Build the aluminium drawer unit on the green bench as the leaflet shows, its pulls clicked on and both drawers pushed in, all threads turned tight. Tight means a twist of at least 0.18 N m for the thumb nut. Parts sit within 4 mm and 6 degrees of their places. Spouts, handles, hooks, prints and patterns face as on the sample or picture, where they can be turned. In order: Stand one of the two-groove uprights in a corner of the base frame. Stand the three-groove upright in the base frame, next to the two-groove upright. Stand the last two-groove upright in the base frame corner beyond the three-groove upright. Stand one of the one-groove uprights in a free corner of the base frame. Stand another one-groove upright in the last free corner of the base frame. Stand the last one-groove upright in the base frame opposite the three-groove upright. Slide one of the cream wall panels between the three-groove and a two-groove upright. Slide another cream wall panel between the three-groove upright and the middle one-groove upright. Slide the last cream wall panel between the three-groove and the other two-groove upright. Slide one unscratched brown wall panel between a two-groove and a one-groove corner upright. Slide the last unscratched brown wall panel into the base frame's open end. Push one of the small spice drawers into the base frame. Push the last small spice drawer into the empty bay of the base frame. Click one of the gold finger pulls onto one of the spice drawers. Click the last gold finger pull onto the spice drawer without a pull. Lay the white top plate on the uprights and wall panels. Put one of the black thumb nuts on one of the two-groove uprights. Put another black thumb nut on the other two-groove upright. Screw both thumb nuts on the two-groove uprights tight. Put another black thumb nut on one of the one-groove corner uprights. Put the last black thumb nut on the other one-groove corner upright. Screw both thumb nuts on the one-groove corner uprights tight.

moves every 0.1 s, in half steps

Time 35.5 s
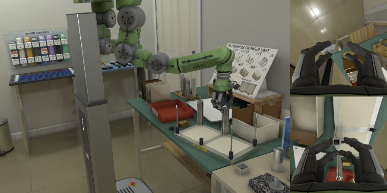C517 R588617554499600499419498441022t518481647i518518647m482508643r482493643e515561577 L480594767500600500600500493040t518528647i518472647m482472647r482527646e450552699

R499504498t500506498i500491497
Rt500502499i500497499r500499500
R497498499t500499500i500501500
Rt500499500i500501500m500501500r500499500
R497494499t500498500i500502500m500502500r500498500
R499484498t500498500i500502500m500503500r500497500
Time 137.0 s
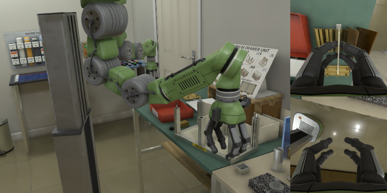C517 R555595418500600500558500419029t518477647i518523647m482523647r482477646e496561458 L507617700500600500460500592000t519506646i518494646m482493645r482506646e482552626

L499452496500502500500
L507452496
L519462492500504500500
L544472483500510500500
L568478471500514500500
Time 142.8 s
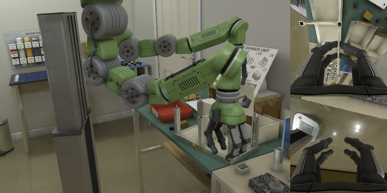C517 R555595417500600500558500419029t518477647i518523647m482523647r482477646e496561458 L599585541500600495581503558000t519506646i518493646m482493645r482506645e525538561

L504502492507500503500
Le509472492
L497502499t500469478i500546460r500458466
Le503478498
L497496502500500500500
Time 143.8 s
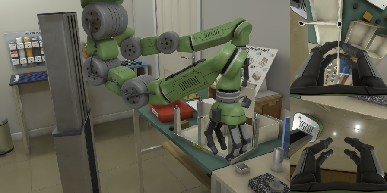C517 R555595417500600500558500419029t518477647i518523647m482523647r482477646e496561458 L600587539498600498581503558000t519506646i518494646m482493645r482506645e527535560

L498534501502500499500
L498552501
L497574502502500499500e499532498
L498588501
L497592502
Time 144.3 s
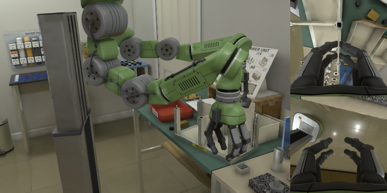C517 R555595417500600500558500419029t518477647i518523647m482523647r482477646e496561459 L600605539498600499581502558000t519506646i518494646m482493645r482506645e526542559

L497584502
L497564502
L498544501
L498524501
L497512502
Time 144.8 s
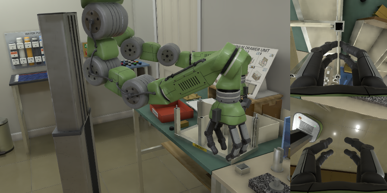C517 R555595417500600500558500419029t518477647i518523647m482523647r482477646e496561459 L601618539498600499581502558000t519506646i518494646m482493645r482506645e527548559

hold
hold
hold
Lt500475485i500538473m500535476r500466477
L497500502t500491496i500515493m500513494r500487494
L497498502t500501500i500500501m500500501r500500501
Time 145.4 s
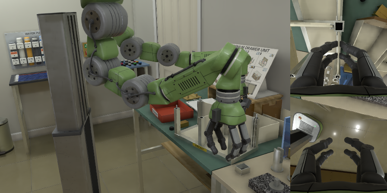C517 R555595417500600500558500419029t518477647i518523647m482523647r482477646e496561458 L601618539499600499581502558000t519507646i518493647m482493646r482507646e527549559

L497496502t500501500i500499500m500499500r500501500
L497486502t500501499i500499499m500499499r500501499
L497474502t500501499i500499499m500499499r500501499
L499462506t500505499i500494499m500495499r500505499
L499458513500498500500t500508500i500491499m500492500r500508500
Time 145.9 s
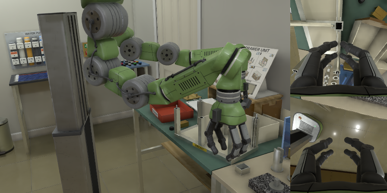C517 R555595417500600500558500419029t518477647i518523647m482523647r482477646e496561459 L601613539499600499581502558005t519511645i518490646m482490646r482510646e526547559

L503464537500494500500t500506501i500493500m500494501
L508476562501488502500m500496501r500504501
L512488593501484502500
L514496614500480500500
L511500630500476500500
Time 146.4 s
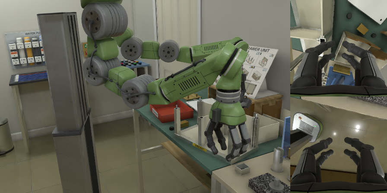C517 R555595417500600500558500419029t518477647i518523647m482523647r482477646e496561459 L604608560499600499573502569018t519517646i518483646m482483646r482517646e527546567

L505500636500476500500
L498500636502476499500
L491502634502476499500
L484500634502476499500
L480500634502476499500
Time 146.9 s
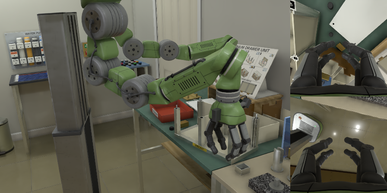C517 R555595417500600500558500419029t518477647i518523647m482523647r482477646e496561458 L603608595499600499556501583018t519517646i518483646m482483646r482517646e527547583

L473502634503476501500
L466502632501476502500
L459500629500476500500
L452500626502476499500
L446500623502476499500
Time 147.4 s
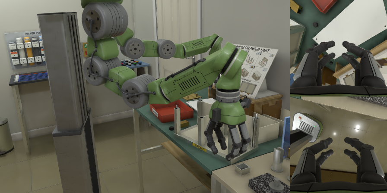C517 R555595417500600500558500419029t518477647i518523647m482523647r482477646e496561458 L593609629499600499537501593018t519517646i518483646m482483646r482517646e523547598

L442500621503476501500
L435500619503476501500
L430500615502476499500
L422502610500476500500
L417500606501476502500
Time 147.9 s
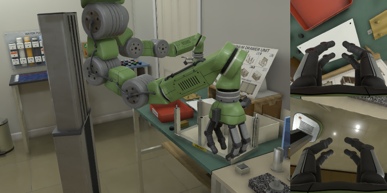C517 R555595417500600500558500419029t518477647i518523647m482523647r482477646e496561458 L576610659500600499516501599018t519517646i518483646m482483646r482517646e515548612

L412500603501476502500
L409500598502476499500
L403502592502476499500
L398500588503476501500
L395500583501476502500
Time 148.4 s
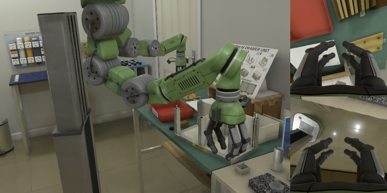C517 R555595418500600500558500419029t518477647i518523647m482523647r482477646e496561458 L552610684500600500494500600018t519517646i518483646m482483646r482517646e505549623

L391500578501474502500
L387500572500474500500
L383500567502476499500
L381500559501476502500
L379500553501476502500
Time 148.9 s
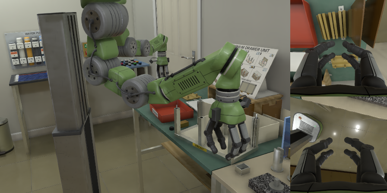C517 R555595418500600500558500419029t518477647i518523647m482523647r482477646e496561458 L522611702500600499472501596018t519517646i518483646m482483646r482517646e492549631

L388502544501478502500
L403506534500482500500
L429506524500488500500
L453504512501492502500
L476502504
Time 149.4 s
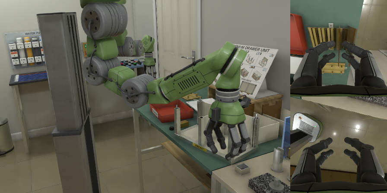C517 R555595418500600500558500419029t518477647i518523647m482523647r482477646e496561458 L503613709500600499460501592018t519517646i518483646m482483646r482517646e482549636

hold
hold
hold
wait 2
L499498496
L501496494
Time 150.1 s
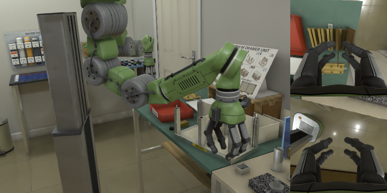C517 R555595418500600500558500419029t518477647i518523647m482523647r482477646e496561458 L503613709499600500460500592018t519517646i518483646m482483646r482517646e482550635

hold
hold
hold
L496504498
L497508499
